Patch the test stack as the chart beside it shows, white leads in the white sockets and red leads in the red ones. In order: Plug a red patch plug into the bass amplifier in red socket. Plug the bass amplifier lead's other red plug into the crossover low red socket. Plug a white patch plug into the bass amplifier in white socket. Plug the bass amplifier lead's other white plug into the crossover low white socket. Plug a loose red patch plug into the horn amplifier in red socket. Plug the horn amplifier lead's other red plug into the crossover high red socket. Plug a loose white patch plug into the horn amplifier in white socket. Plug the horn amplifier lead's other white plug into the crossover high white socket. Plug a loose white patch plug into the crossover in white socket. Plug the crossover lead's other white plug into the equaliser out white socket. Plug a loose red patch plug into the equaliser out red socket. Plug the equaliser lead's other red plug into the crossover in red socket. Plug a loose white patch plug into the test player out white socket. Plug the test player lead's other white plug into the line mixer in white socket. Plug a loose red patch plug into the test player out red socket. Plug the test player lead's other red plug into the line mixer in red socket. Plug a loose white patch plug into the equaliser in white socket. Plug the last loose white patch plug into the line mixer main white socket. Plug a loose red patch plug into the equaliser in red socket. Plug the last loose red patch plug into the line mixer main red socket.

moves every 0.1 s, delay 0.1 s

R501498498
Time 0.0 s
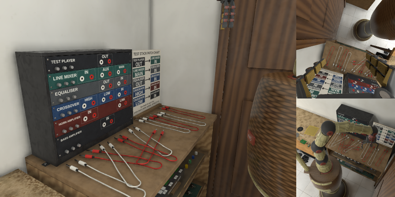C515 R593482506500600499481500402132e614369413

B500496500
B501486500
B502473500
B503462500
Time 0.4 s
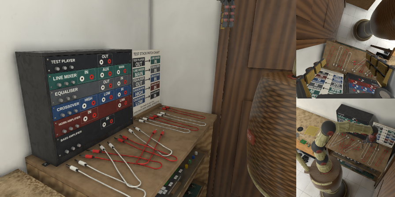C515 R594481508500600500481500402132e614369415

B504455500
R502501504 B504452500
B503455500
B502463501
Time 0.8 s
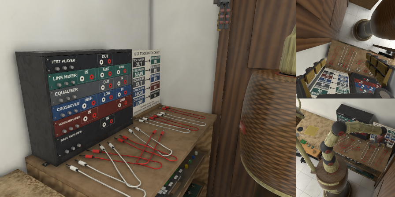C515 R596482528500600499481499402132e616370432

B502474500
hold
hold
hold
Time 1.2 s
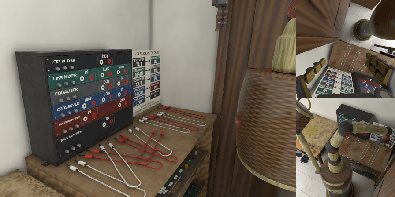C515 R597482536500600499481499402132e617369441

hold
hold
hold
hold
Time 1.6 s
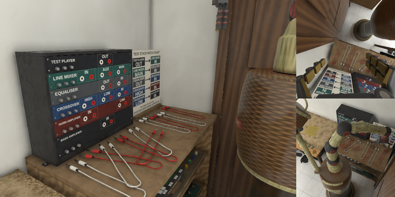C515 R597482535500600499481499402132e617370443

hold
hold
hold
hold
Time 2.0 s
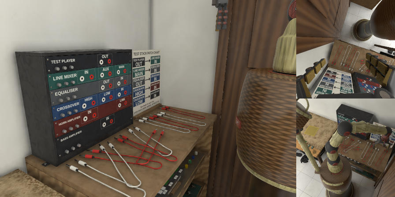C515 R597482535500600499481499402132e617369442

R501500500
R501503500e499505503
R501507499e500509502
R501512497e500515501
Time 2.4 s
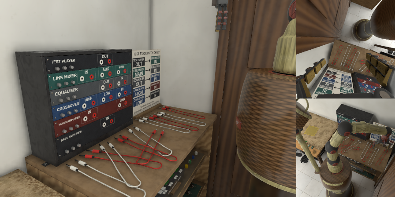C515 R597483536500600499481499402132e617370443

R501516497e500519501
R501520498e499523502
R501524499e499524504
R501526499e499524505
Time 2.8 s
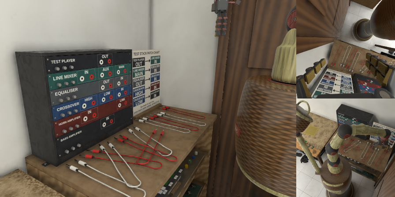C515 R597491535500600499481499402132e617377443

R501524499e499523503
R501521498e500523502
R501519498e500523501
R501520498e500523502
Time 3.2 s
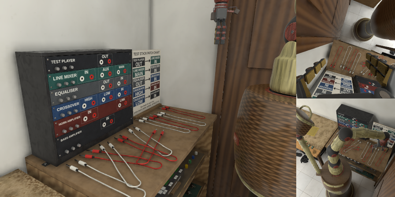C515 R597501535500600499481499402132e617386443

R501521499e499523503
R501521499e499522502
R501519499e500522502
R501518498e500522501
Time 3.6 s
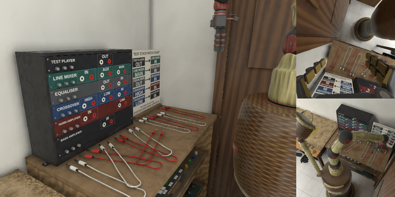C515 R597510536500600499481499402132e617395444

R501520498e500522502
R501521498e499522502
R501520499e499522502
R501518499e500522501
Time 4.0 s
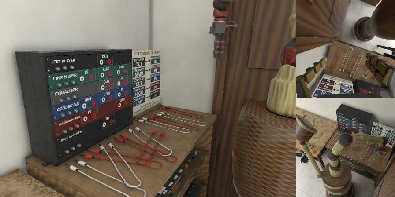C515 R597519535500600499481499402132e617404443

R501520499e500522502
R501520498e500522502
R501519498e500522502
R501518499e500522501
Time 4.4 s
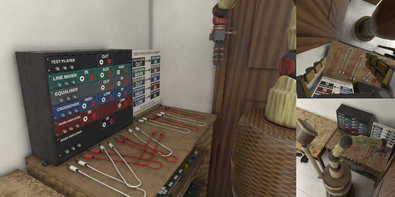C515 R597527535500600499481499402132e617412444

R501519499e500522502
R501520499e499522502
R501519499e500522502
R501520498e499522502
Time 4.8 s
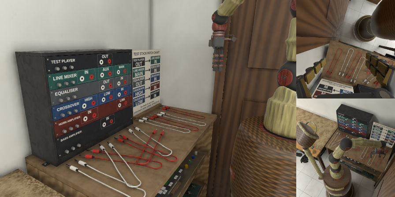C515 R597535535500600499481499402132e617421443

R501520498e499522502
R501519498e499522502
R501519499e499522502
R501517499e500521501
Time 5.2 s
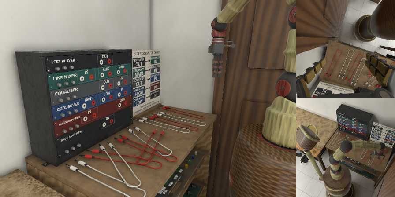C515 R597544535500600499481499402132e617429443

R501515499e500520500
R500509499e500517500
R500504499
hold
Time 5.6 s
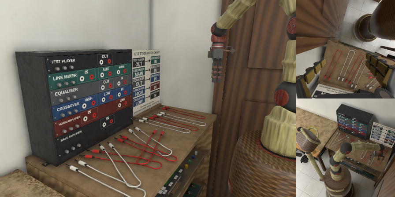C515 R597550535500600499481499402132e617437443

hold
hold
hold
hold
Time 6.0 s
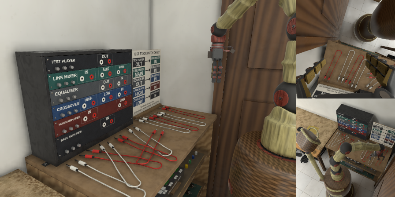C515 R597550535500600499481499402132e617438443

R492502494500500500460
R481505489500501501460
R467509483500503501460
R458511479501505502500
R450513474501507503500
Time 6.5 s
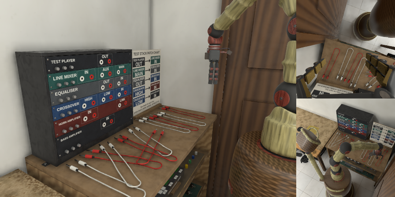C515 R590552532500600499479499402132e615438442

R446514472501508504460
R444514472501508504460
R443514472500507504460
R442514471500507504460
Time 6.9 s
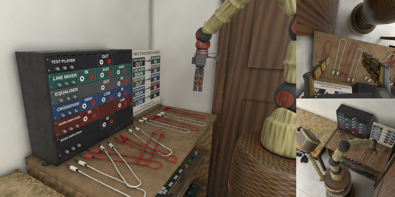C515 R568558522497600501469501405109e611438439

R442514471501508504460
R443514471501508504460
R443513472501508504460
R443513472501508504460
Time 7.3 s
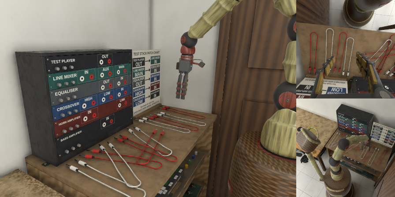C515 R545564511494600503459501409072e603440438

R442514472501508504462
R443515471501508504500
R443516471501508504500
R443515472502508504500
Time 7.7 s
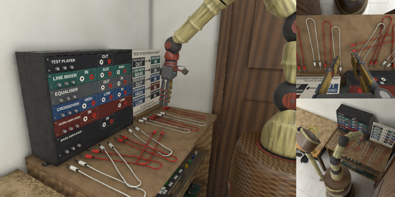C515 R522571500491599506449501414035e593443439

R443516472502508504500
R444518472501508504500
R444520473501508504500
R447521474501507503500
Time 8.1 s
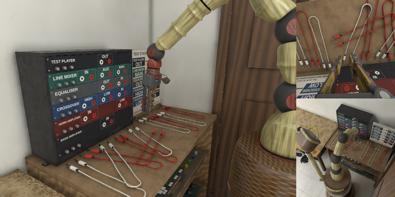C515 R499578489488599510440501420025e580448438

R450522476502506503500
R460521481
R472520486
R484516492
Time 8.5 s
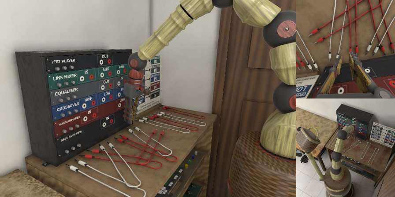C515 R479587479487598513433501426025e565456437

R492514496
R497507499
hold
hold
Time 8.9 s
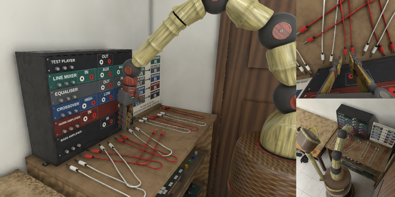C515 R474593477486598513433501426025e560460437

R501499500
hold
hold
R501498500
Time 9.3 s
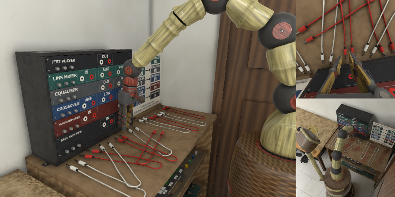C515 R474593477486598513433500426025e560460437

R502497500
hold
hold
hold
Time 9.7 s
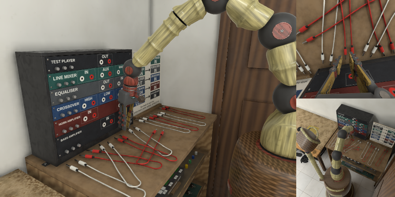C515 R475593477486598513433500426025e561460437

R503507499500502500500
R505516498
R506525498500502500500
R504525498
R503523499
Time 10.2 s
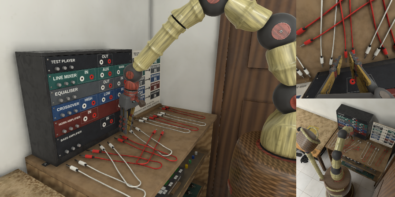C515 R476599477486598513432500427025e559462438

R503519499
R502513500
R501507500
R500502500
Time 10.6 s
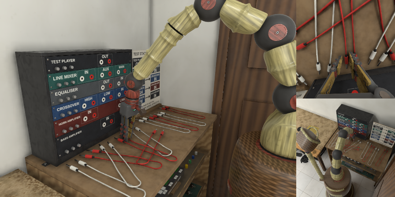C515 R477608477486598513431500427025e556466439

hold
R501502500500501500500
hold
hold
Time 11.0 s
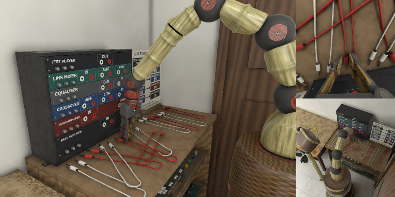C515 R476608476486598513431500427024e555466439

R501501501
R501500501501500500475
hold
R501500500
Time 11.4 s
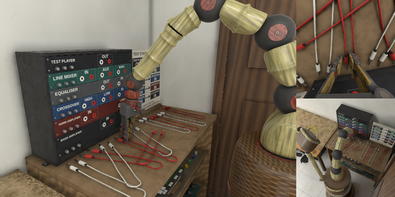C515 R476608477486598513431500428024e555466439

hold
hold
R502500500500500500500
R502499501
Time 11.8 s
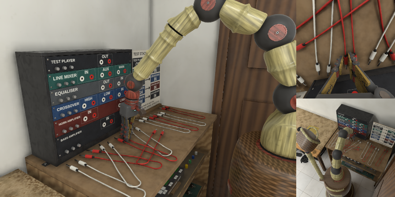C515 R476608476486598513431500428013e555466439

hold
hold
hold
R501497500
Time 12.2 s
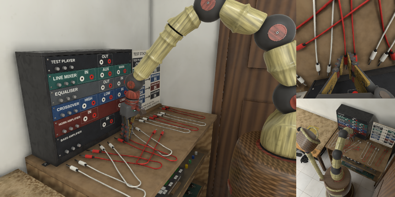C515 R476608477486598513431500428012e555466439

R501489499
R501477499500498500500
R504463496500492500500
R507457493500486500500
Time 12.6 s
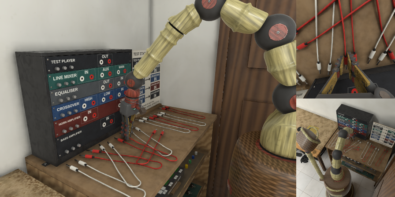C515 R476605477486598513432500427012e557464439

R501462495500486500500
R493474500500488500500
R488488505
R488496506500497500500
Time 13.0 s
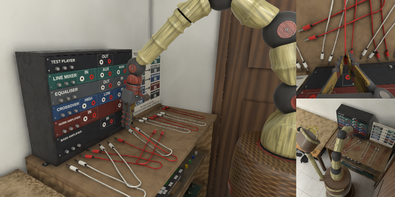C515 R477590475484598511446500416012e564457436

R494499504
hold
R501497500
hold
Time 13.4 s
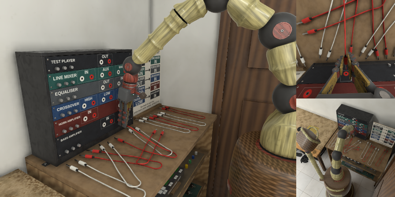C515 R473590477484598510448500415012e562458437

hold
R495498504500500499500
R491497507500501499500
R489497508
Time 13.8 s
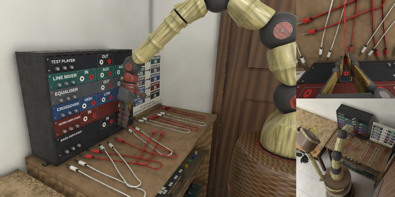C515 R473590477484598510448500415012e561459437

R490499506
R492498505
R493498505
R495498504
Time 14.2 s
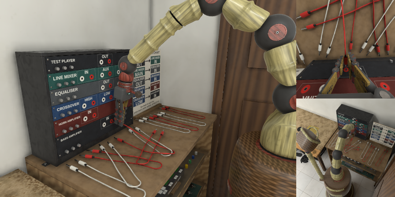C515 R468590480485598510447501415012e558461439

hold
hold
hold
R496497503
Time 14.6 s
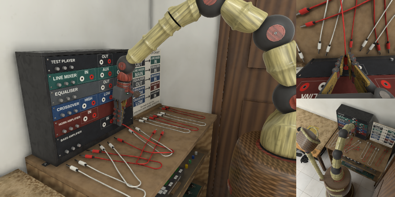C515 R467590481484598510447500415012e557462440

R490497507
R486497509
R485497510
R485496509
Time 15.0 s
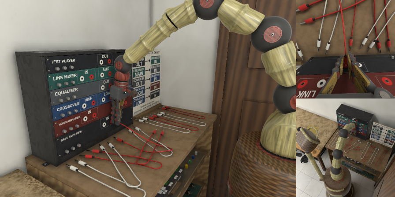C515 R463589483486599509447501415012e555464441

R487496509
R490496506
R491496506
R494497504
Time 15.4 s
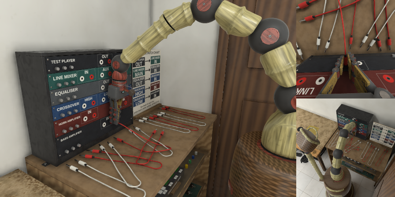C515 R462589484487599509447501415012e552467442

R497498503
R498499502
hold
hold
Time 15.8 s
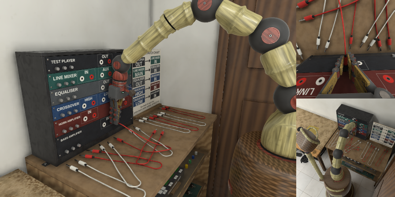C515 R462590484486599509447501415012e553466442

R499498501
R501499500501500502512
hold
hold
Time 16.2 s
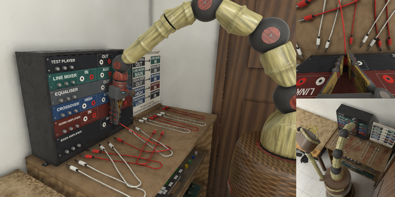C515 R462590484485598510448500415012e554466442

hold
hold
R502498499
R503496499
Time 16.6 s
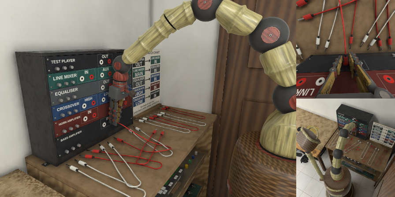C515 R462590484485598510447500415024e554465442

R503488498
R505477496500501500500
R512461490500502500500
R519457483500504500500
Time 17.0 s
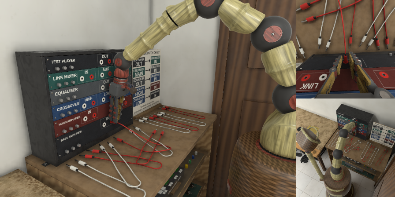C515 R463584483484598510447500415024e556463441

R520481473500507500500
R517516468500508500500
R507539475500507500500
R498539488500506500500
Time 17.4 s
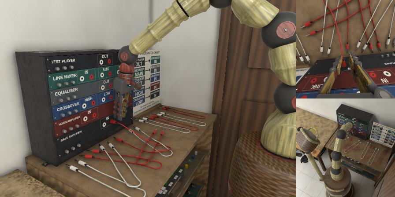C515 R470581472485598512439500420024e563456434

R496529497
R499519500
R501507501
R502501500
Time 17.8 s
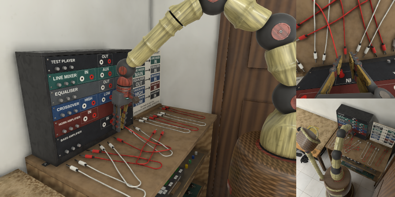C515 R468593471486598513436501423024e558461434

hold
hold
hold
R503508499
R505517498
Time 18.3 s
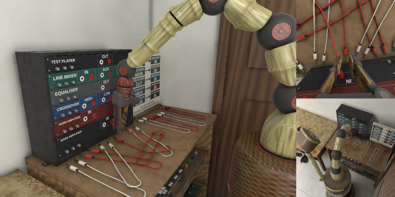C515 R469593471485598512436500423024e558461435

R507525497
R504524498
R503523499
R502519499
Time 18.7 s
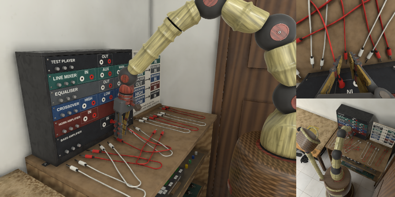C515 R470603470486598512436500423024e554466436

R502513500
R501507500
hold
hold
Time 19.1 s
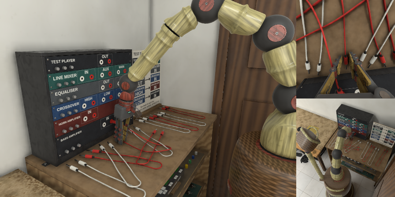C515 R470608470485598512436500423024e553467436

R501502500500500500476
hold
hold
hold
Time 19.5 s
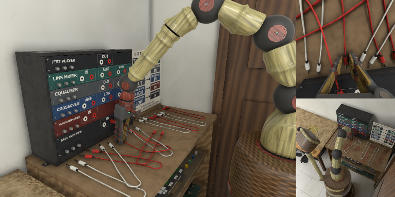C515 R470608470485598512436500423024e552468436

R502501501
hold
hold
hold
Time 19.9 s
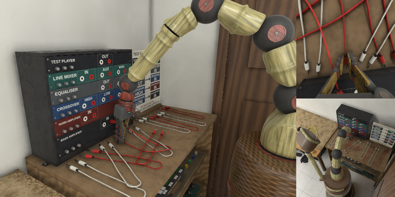C515 R470608470485598512436500423013e552468436

hold
hold
R502494501500500500500
R502482500
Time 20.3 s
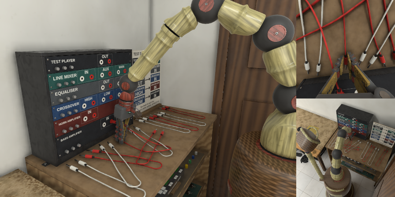C515 R470608470485598512436500423012e553468436

R502462500500499500500
R503443499500496500500
R506433500500495500500
R508430501500494499500
